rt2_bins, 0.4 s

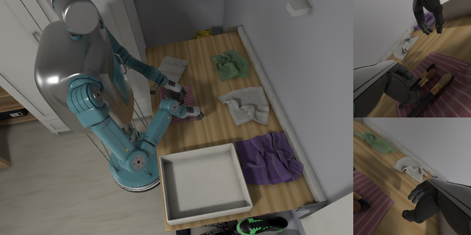R 425 -134 861, 0 14 -99, 100 -4 -1, 31, tips 15 24 124, 22 70 125, 4 70 125. L 370 44 824, 2 -1 -100, -98 21 -2, 26, tips 15 -28 124, 21 -68 125, 4 -69 125. Base. Camera 328 -798 1915, 1 55 -84, 98 -18 -11

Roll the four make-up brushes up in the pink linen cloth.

0 128 128 128 128 128 128 174 128 128 128 128 128 128 128 128 128 116 128 124 130 128 141 190 128 128 128 128 128 129 128 128 128 128 128 128
